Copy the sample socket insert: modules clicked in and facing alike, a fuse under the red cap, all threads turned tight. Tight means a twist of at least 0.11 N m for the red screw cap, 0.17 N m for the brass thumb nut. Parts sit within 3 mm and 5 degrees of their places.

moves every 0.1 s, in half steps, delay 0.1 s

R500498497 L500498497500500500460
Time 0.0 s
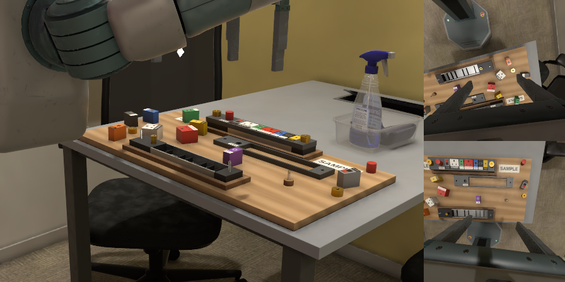C518 R524553553500600500562500421128e559489476 L458561612500600500438500578128e385507654

R503492492 L506504503500498500460
R511482479 L518514511500494500460
R523480454 L541536530500486500465
R540484425 L569562549500476500500
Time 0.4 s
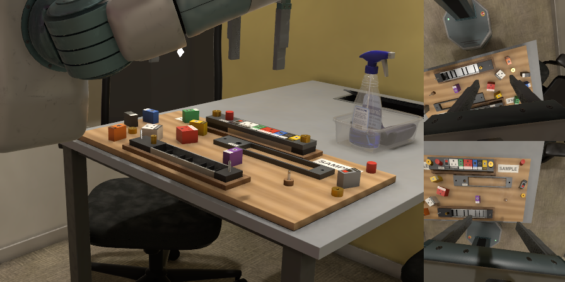C518 R525551551500600500562500421128e559488473 L460563614500600500436500577088e387508654

R559494395e520518385 L597592571500466500500
R574502370e518526356 L619618586501456499500
R583506357e512534341 L627636592503452500500
R585510350e502540336 L622644592504454499500
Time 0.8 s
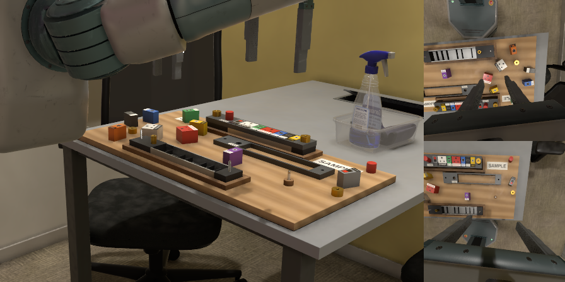C518 R537551532500600501562500421128e562492451 L478581627499600499420500560060e398517654

R579510358 L600636577504464499500
R571508370 L572620559503474497500
R554506396 L542592535503484497500
R539502427 L520564517e520528495
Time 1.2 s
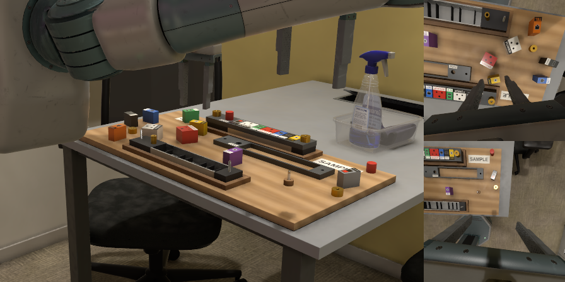C518 R549553510500600501562501421128e561499426 L492602638499600499411499546060e409527653

R520502457 L508536506
L501516501
R502498493
L497500500
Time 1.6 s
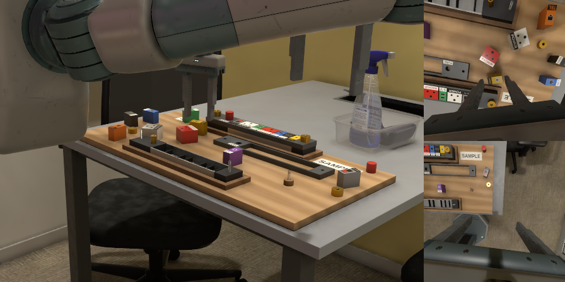C518 R552553504500600500562500421128e559501421 L493607638500600500410499544060e410529653

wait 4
R497498500
L496496498
R496496498
hold
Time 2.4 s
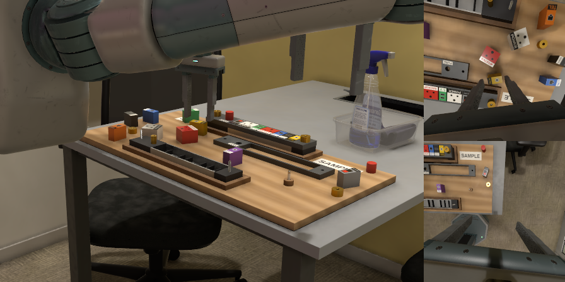C518 R552553504500600500562500421128e559501421 L493606638500600500410499544060e410529653

L499498499
hold
hold
L499514501499500499500
L497528503
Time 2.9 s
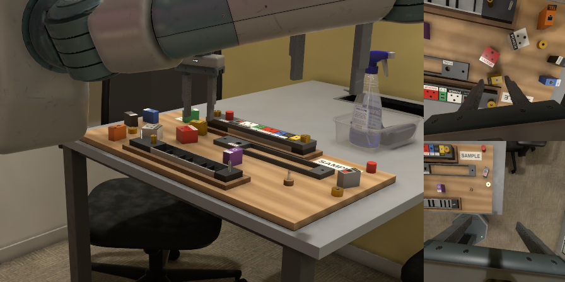C518 R552553504500600500562500421128e559501421 L493607638500600500410500544060e410529653

L497532503
L499522501
hold
L499502499500500500460
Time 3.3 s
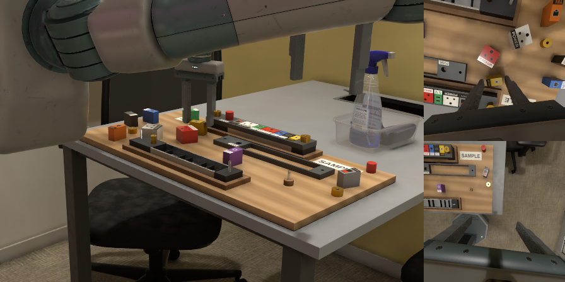C518 R552553504500600500562500421128e559501421 L493611639500600500410500544060e410531653

L499498499500500500460
L497498500500500500460
L499498501500500500490
L497496500500500500490
L499484496500502500490
L501466489500506500500
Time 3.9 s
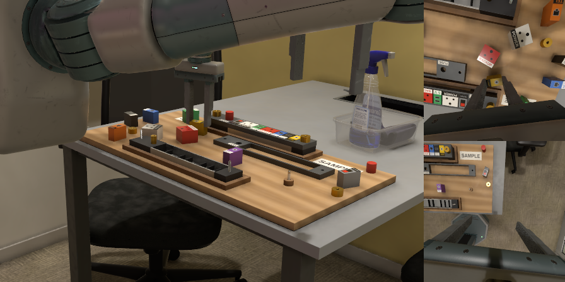C518 R552553504500600500562500421128e559501421 L493611639500600500411500545044e410531653

L504436466500522500500
L508412441500540500500
L516406402500566500500e540454491
L520418371500584500500e560454483
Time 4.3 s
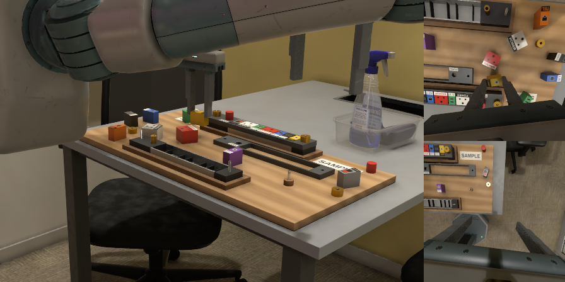C518 R552553504500600500562500421128e559501421 L495599631500600500421500561043e412526652

L524448345500598500500
L525476334500604500500
L525498328499608501500
R499498501 L525510328499608501500
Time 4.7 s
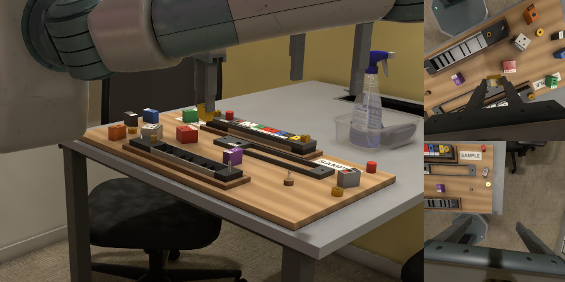C518 R552553504500600500562500421128e559501421 L499593604500600500468500595043e426522648

L525518328499608501500e617514445
L526522330499608499500e618510433
L526522333499606499500e618514428
L523524341499602499500e613518422
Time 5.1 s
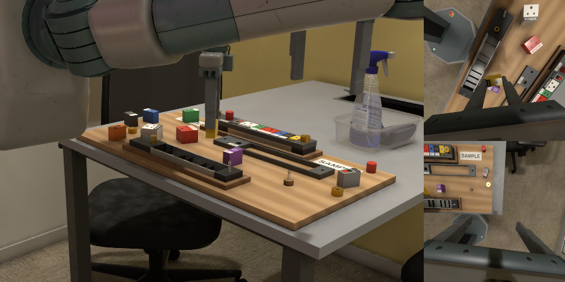C518 R552553504500600500562500421128e560501421 L504596576500600500530500596043e446523637

L519518366500588500500
L513516396500570500500
L507512434499544499500
L503506465499524499500
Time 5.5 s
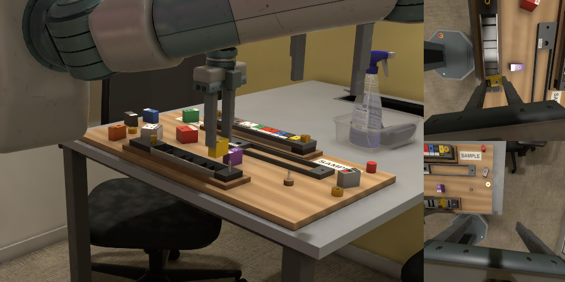C518 R552553504500600500562500421128e560501421 L507600556500600501568500573043e460526626

L499502487
hold
hold
hold
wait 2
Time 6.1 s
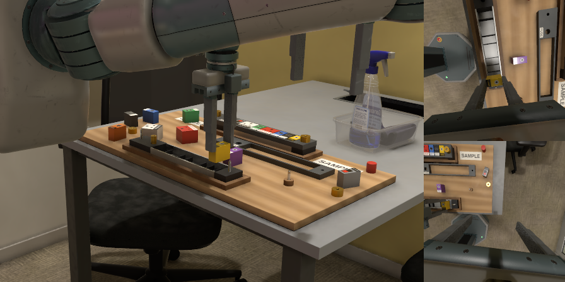C518 R552553504500600500562500421128e560501421 L507600555500600500571500571044e461526625

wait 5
L497506503
L496514504
L496526504
L497532503
L499536501
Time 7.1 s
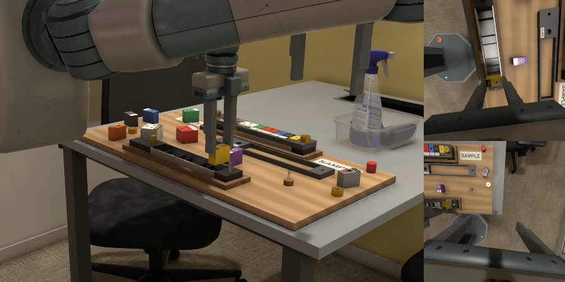C518 R552553504500600500562500421128e560501421 L507603555500600500571500571043e460528626

L497534500
L497530500
L497524500
L497516500
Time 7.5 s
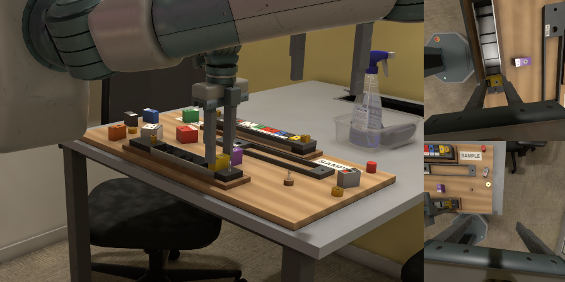C518 R552553504500600500562500421128e560501421 L507608555500600500571500571043e460532625

hold
hold
hold
hold
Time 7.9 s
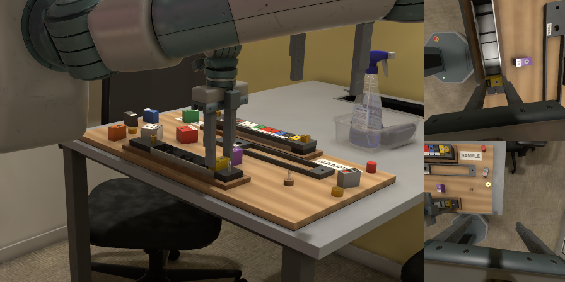C518 R552553504500600500562500421128e560501421 L507609555500600500571499571043e460532625

L497522500
L497534500
L496542501
L496542501
L496542501
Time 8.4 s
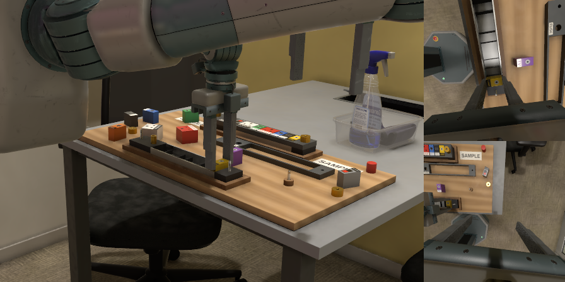C518 R552553504500600500562500421128e560501421 L507610555500600501571499571044e461534625

L496538501
L496522501
L496504501
L496500501
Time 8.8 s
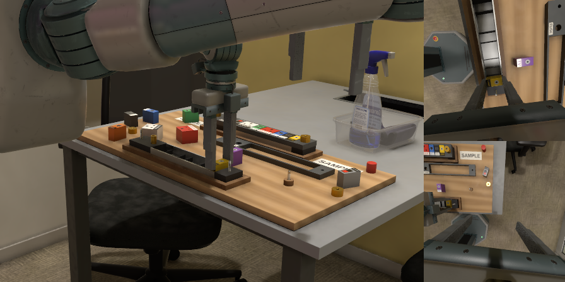C518 R552553504500600500562500421128e560501421 L507610555500600501571499571044e460534625

hold
hold
hold
hold
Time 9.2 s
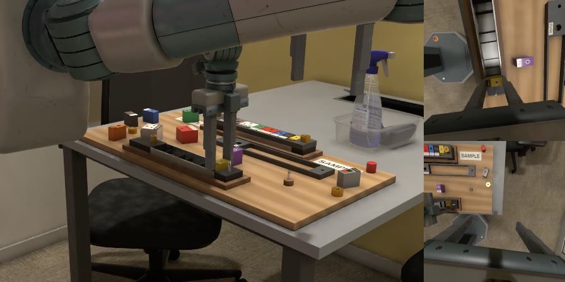C518 R552553504500600500562500421128e560501421 L507610555500600501571499571044e460534625

hold
L497500500499500501516
hold
hold
hold
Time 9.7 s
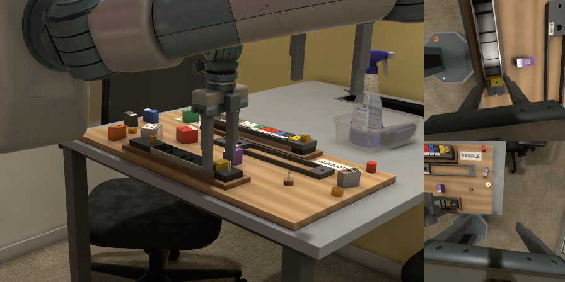C518 R552553504500600500562500421128e560501421 L507611555500600500571500571060e460534625

L497490500
L497478500
L495462507
L488448516501496499500e488464514
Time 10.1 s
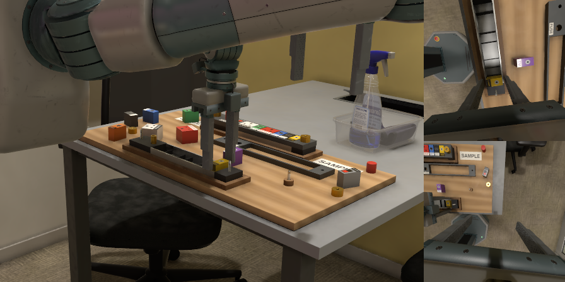C518 R552553504500600500562500421128e560501421 L507609555500600500571500571060e460532626

L474450540500488500500e466460534
L456466567500480500500e441474551
L436484599500468500500e409488572
L419494622500458500500
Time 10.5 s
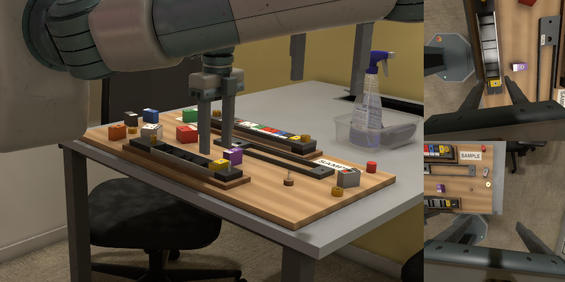C518 R552553504500600500562500421128e560501421 L503602562500600500565500576060e452527633

L410498639500448500500
L405498646500440500500
L404498647500436500500
L404498647501434501500e336496560
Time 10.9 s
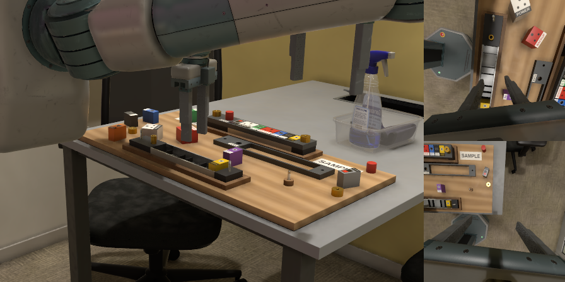C518 R552553504500600500562500421128e559501421 L488601585501600500540500592060e426527648

L404500647501432501500e331496549
L407498647501432501500e337494535
L405498646500432500500e335498523
L405500646500432500500e341500512
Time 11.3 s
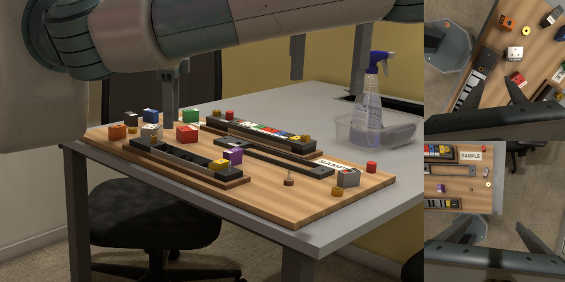C518 R552553504500600500562500421128e559501421 L473601610500600500502500600060e397526655

L404500647500434500500e353498502
L405498648501436501500
L408498643501442501500
L414498635501450501500
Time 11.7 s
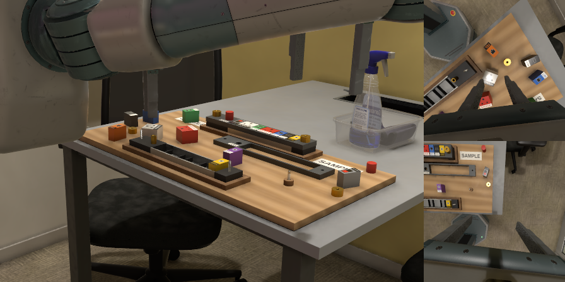C518 R552553504500600500562500421128e559501421 L457601634500600500464501593060e372526655

L425508614501462501500
L442520588501472501500
L462530556503482500500
L482532530
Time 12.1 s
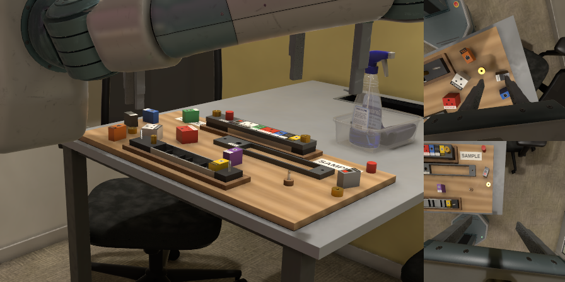C518 R552553504500600500562500421128e559501421 L446603653500600499445501583060e360527652

L492526512
hold
L499506499500500500500
hold
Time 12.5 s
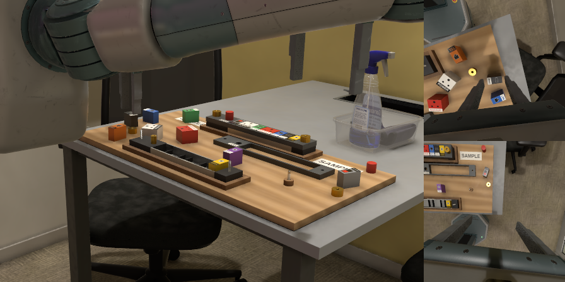C518 R552553504500600500562500421128e560501421 L444608656500600500442500582060e360529652

hold
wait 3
L500498497
L502498496
hold
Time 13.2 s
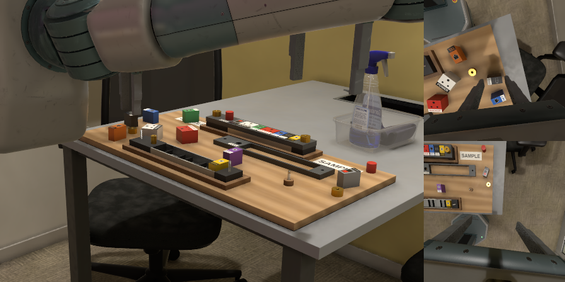C518 R552553504500600500562500421128e560501421 L444608656500600500442500582060e360529652

hold
hold
L499508499
L497518500
L497522500e507500502
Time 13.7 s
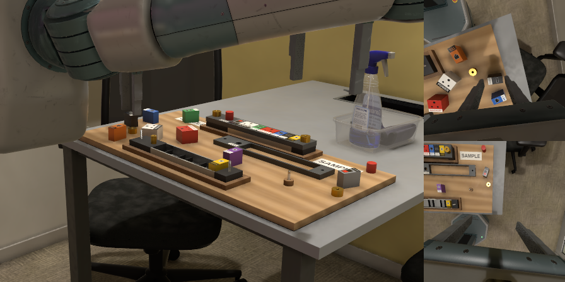C518 R552553504500600500562500421128e560501421 L444609655500600500442500582060e360529652

hold
L499506499
L500500497500500500460
L499500499500500500460
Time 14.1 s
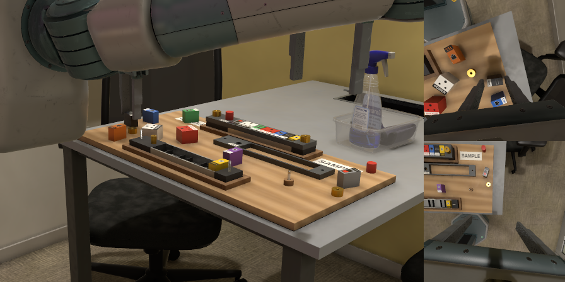C518 R552553504500600500562500421128e560501421 L444611656500600500442500582060e360529652

L499498499500500500460
L499498499500500500490
L499496496500502500490
L506484486500504500490
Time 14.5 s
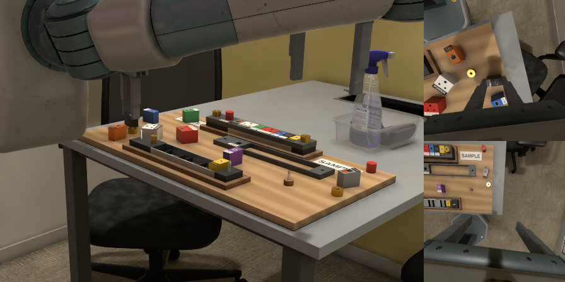C518 R552553504500600500562500421128e560501421 L444611656500600500442500582044e360529652

L516466470501510499500
L537436439501520499500
L555416409500530500500
L572416380500544500500
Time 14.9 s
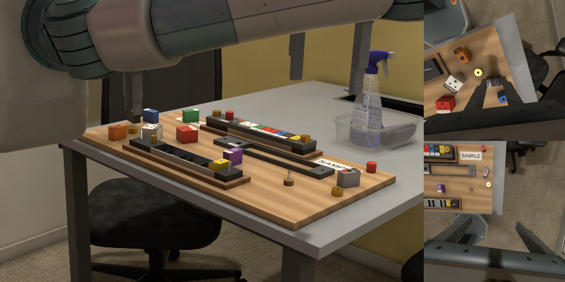C518 R552553504500600500562500421128e560501421 L449603648501600501450500587044e364527653

L583436359499554501500e617476515
L589464348499564501500e638484512
L591484344499568501500e656486504
L591496344500572500500
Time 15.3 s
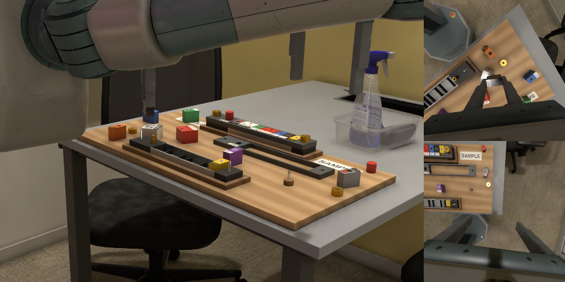C518 R552553504500600500562500421128e560501421 L464595624500600500482499598044e385523655

L592498346499572499500
L592496346499572499500
L591498344497572500500
L591502344499572499500e678500446
